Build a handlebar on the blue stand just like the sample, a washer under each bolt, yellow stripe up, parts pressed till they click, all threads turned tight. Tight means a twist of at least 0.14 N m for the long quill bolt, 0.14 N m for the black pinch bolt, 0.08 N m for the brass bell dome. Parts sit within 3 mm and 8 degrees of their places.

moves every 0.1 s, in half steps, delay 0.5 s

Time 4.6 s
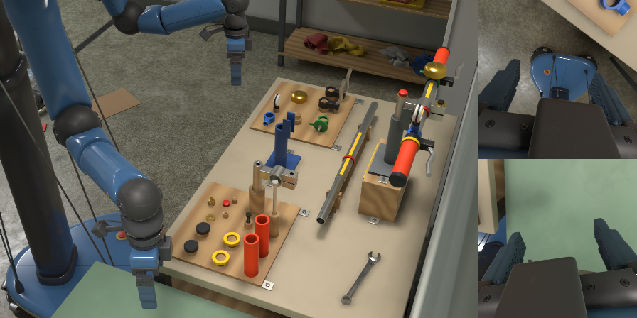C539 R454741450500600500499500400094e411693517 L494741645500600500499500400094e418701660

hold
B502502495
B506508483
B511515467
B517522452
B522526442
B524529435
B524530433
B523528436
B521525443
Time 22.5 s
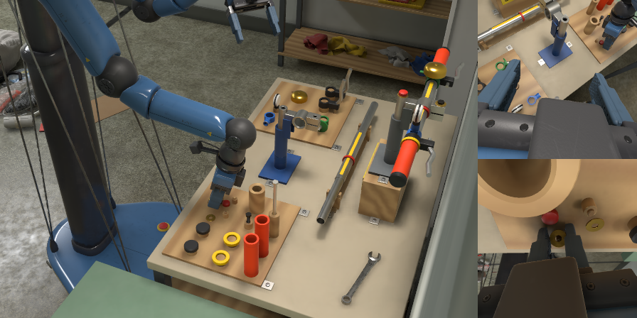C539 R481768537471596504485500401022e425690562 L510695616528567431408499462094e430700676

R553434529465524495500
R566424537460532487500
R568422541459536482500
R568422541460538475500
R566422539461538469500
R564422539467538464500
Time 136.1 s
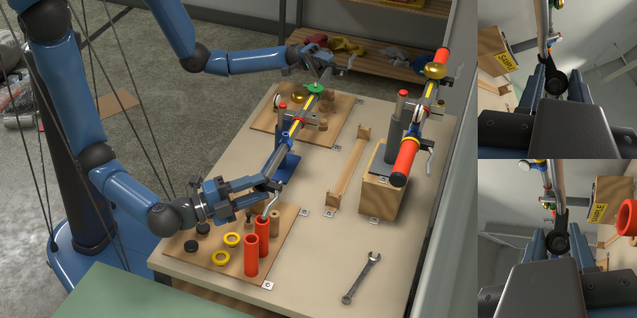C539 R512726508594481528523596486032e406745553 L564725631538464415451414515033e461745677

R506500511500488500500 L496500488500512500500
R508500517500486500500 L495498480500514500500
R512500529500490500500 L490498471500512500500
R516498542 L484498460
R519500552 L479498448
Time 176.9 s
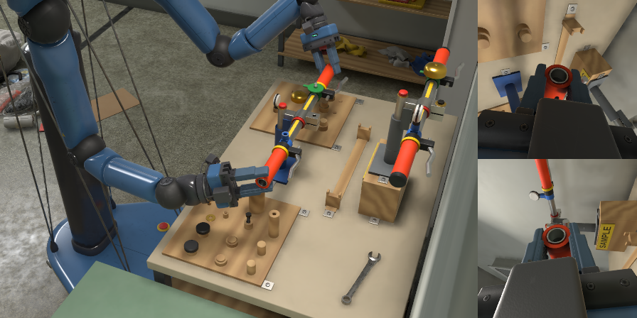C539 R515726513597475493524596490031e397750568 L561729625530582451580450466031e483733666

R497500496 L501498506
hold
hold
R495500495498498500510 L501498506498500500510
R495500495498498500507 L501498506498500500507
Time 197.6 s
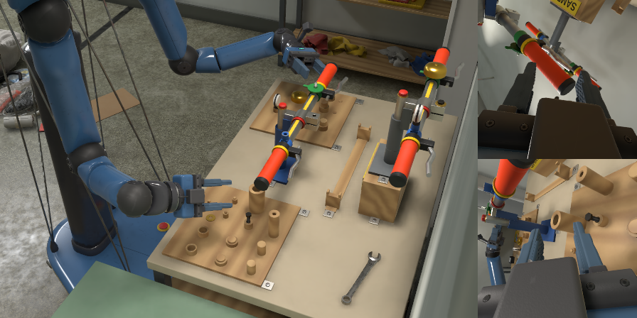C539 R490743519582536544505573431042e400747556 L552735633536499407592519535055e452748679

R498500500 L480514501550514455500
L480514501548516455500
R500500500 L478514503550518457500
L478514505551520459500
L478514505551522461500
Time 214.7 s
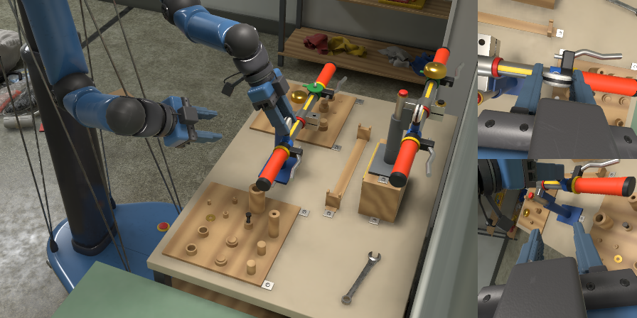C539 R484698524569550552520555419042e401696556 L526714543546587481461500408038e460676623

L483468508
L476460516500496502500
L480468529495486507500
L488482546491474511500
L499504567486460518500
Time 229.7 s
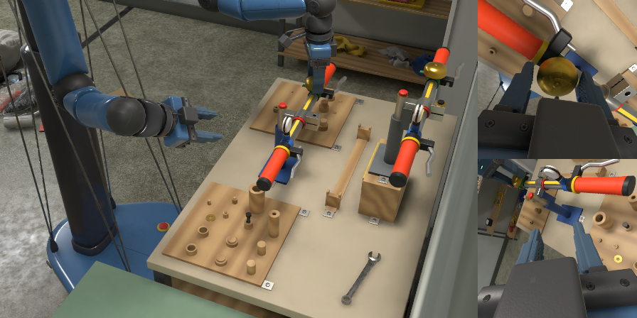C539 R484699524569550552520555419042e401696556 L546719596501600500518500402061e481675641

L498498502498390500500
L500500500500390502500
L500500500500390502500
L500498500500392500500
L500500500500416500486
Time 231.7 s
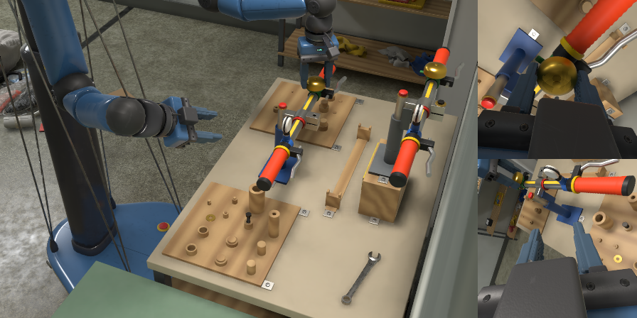C539 R484699524569550552520555419042e401696556 L546719596501600499600499501050e481675641

L500500502500608498500
L502500502500608500500
L502500502502610500500
L502500502500610498500
L502500502500610500500
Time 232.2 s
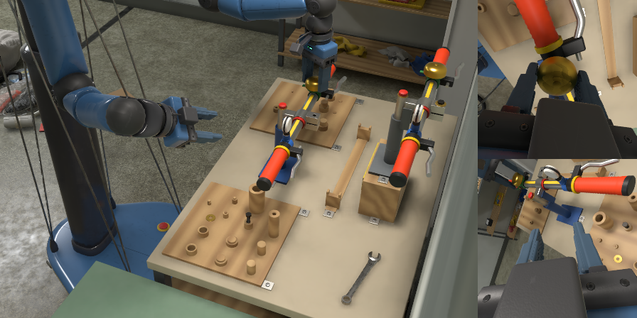C539 R484699524569550552520555419042e401696556 L546719596500600500550499414050e481675641

L502500502502610500500
L500500500502610498500
L500500500500610500500
L500500500500610500500
L500500500502608498500
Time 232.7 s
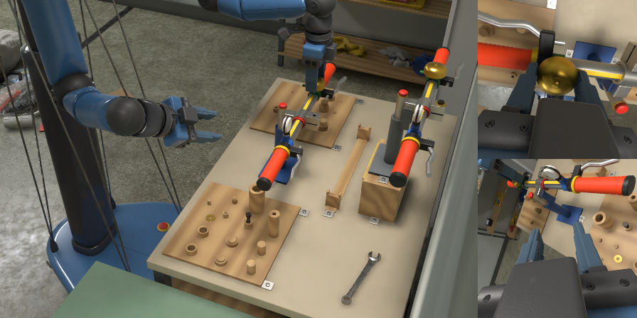C539 R484699524569550552520555419042e401696556 L546719596501600499450500413050e481675641

L500500500502608500500
L500500500500610500500
L500500500500610498500
L500500500500610498500
L500500500500610500500
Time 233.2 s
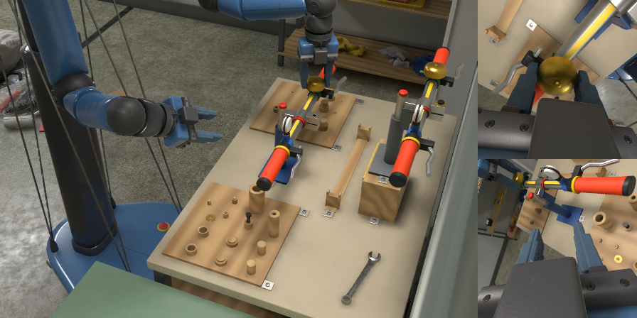C539 R484699524569550552520555419042e401696556 L546719596501600500400501501050e481675641

L500500500500610500500
L500500500500610498500
L500500500500610498500
L500500502500584500500
L500500502500540500500
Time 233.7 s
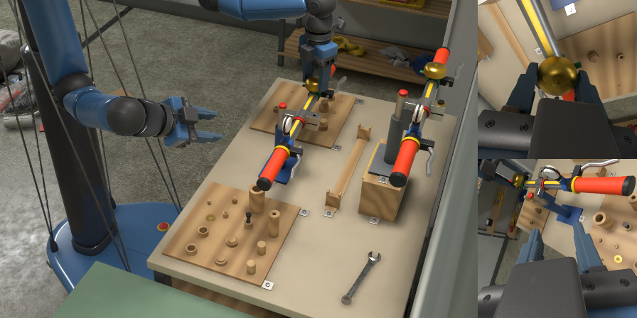C539 R484699524569550552520555419042e401696556 L546719596501600500451501587050e481675641

hold
hold
hold
hold
L500500500500500500510
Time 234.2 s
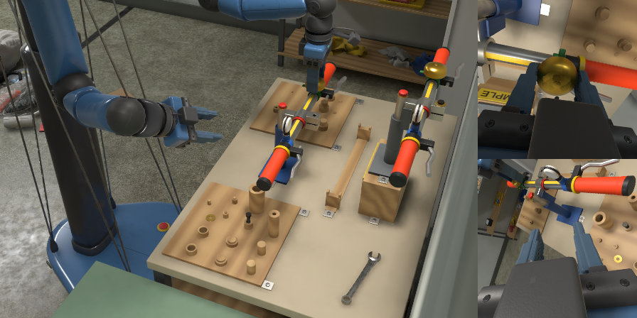C539 R484699524569550552520555419042e401696556 L546719596501600500535500594050e481675641

hold
hold
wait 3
L498498500500474500500
L498498500500430500500
L500500500500400500500
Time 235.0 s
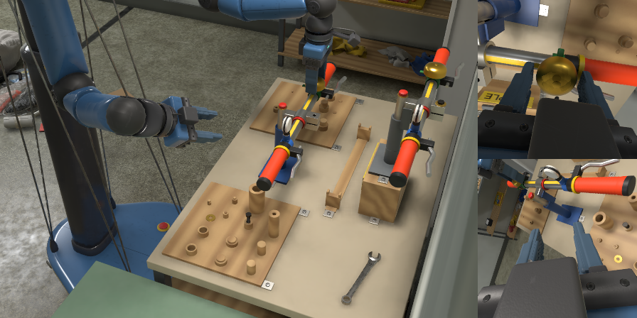C539 R485699524569550552520555419042e401696556 L546719596501600500540500592060e481675641

L500500502498392500500
L500498502498390500500
L500498500500390500500
L500498500500390500500
L500500500498390500500
L500500500498390500500
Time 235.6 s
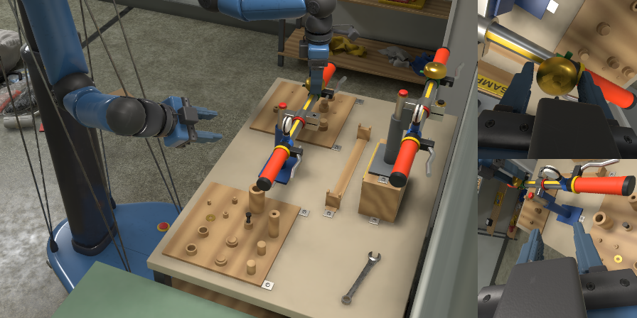C539 R484699524569550552520555419042e401696556 L546719596501600500495500600060e481675641

L500500500500390502500
L498500500500392502500
L498498500498390500500
L500500500498390500500
L500500500500390500500
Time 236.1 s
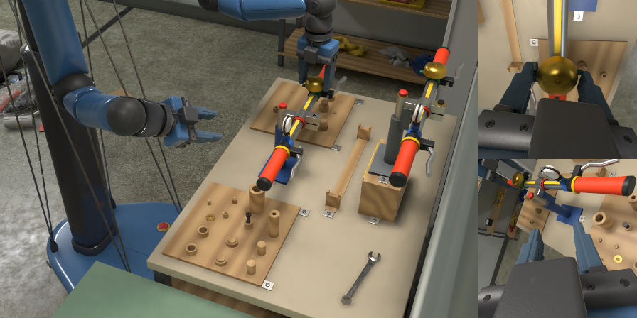C539 R484699524569550552520555419042e401696556 L546719596501600500411501545060e481675641

L500498500500390500500
L500498500498392500500
L500500502498390500500
L498500502498390500500
L500500500500392500500
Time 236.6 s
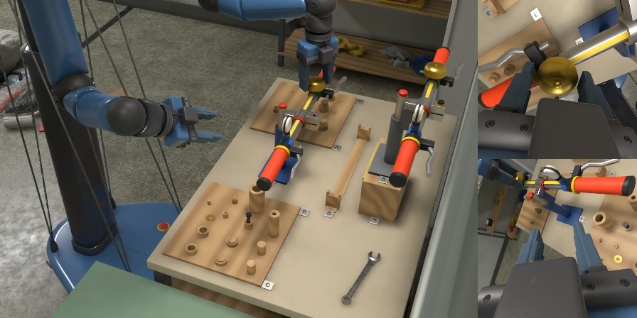C539 R484699524569550552520555419042e401696556 L546719596501600499417500444060e481675641

L500500500500392502500
L500498500498390500500
L500498500498390500500
L498500500498390500500
L498500500500390500500
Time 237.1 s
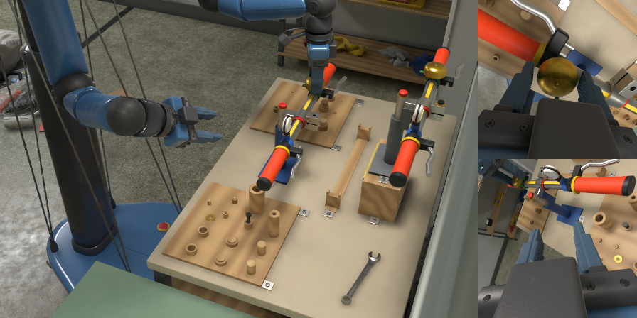C539 R484699524569550552520555419042e401696556 L546719596501600499508499400060e481676641

L500500500500390500500
L500498500498390500500
L500498500498392500500
L500500500500390500500
L500500500500416500487
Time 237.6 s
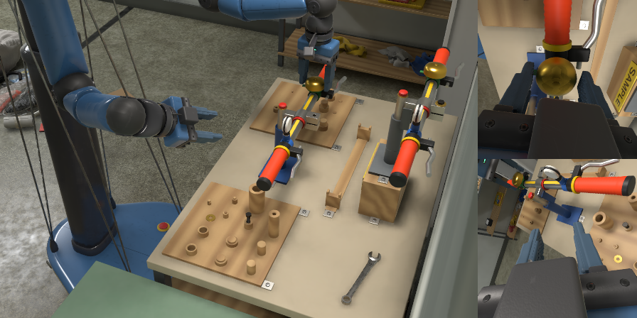C539 R484699524569550552520555419042e401696556 L546719596501600499590499457060e481675641

L498500500500460500500
hold
hold
hold
hold
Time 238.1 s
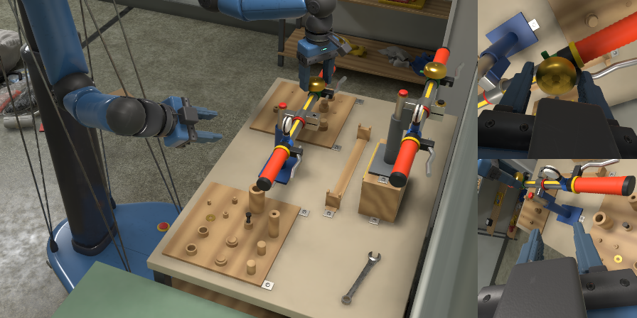C539 R484699524569550552520555419042e401696556 L546719596501600500582499557060e481675641

L500498500500526500500
L500498500500570500500
L500498500500600500500
L500498500500608500500
L500498500500610500500
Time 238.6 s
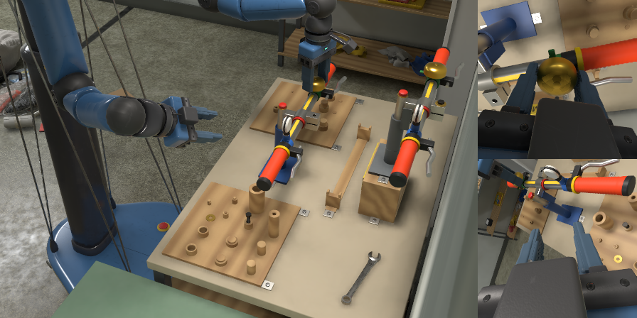C539 R484699524569550552520555419042e401696556 L546719596501600500571499571051e481675641

L500498500500610500500
L500498500500610500500
L500498500500610500500
L500498500502610500500
L500498500502608500500
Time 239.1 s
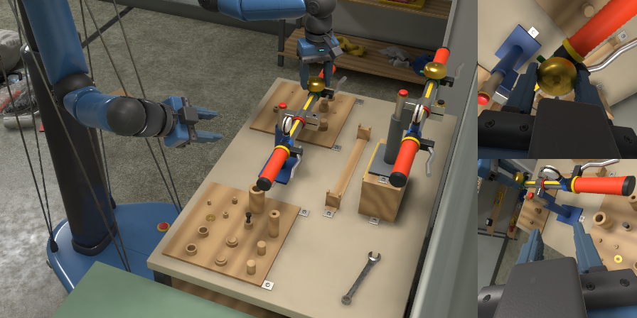C539 R485699524569550552520555419042e401696556 L546719596501600500599499512051e481675641

L500498502500608500500
L500498502500610500500
L500498502502610500500
L500498500502610500500
L500498500500610498500
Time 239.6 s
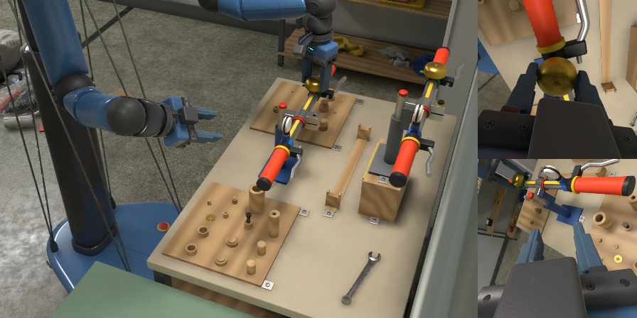C539 R484699524569550552520555419042e401696556 L546719596501600500559499419051e481675641

L500498502500610498500
L500498502502608500500
L500498502502608500500
L500498502502610498500
L500498502500610498500
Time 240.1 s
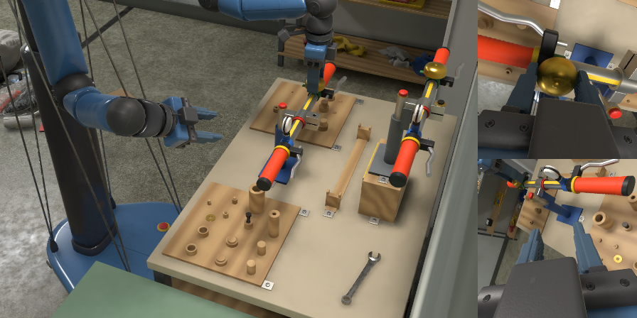C539 R484699524569550552520555419042e401696556 L546719596500600500459500409051e481675641

L500498502502610500500
L500498502502610498500
L500498502500610498500
L500498502500610500500
L500498502502608498500
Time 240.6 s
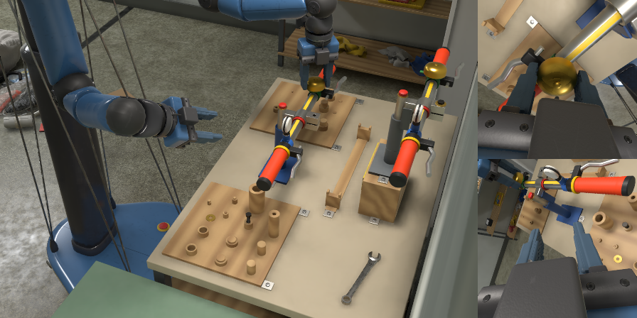C539 R484699524569550552520555419042e401696556 L546719596501600500401501490051e481675641

L500498502500608498500
L500498502500610500500
L500498502500610500500
L500498502500586498500
L500498502500540500500
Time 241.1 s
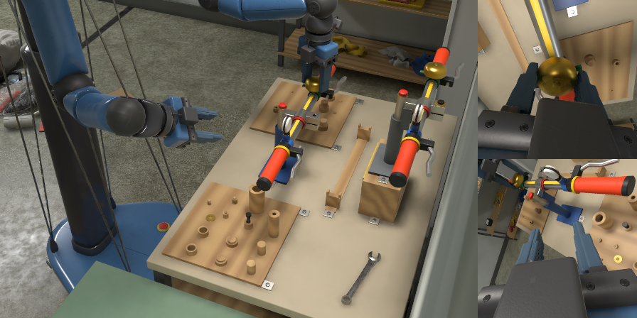C539 R484699524569550552520555419042e401696556 L546720596500600500434500575051e481675641

hold
hold
L500498500500500500510
hold
hold
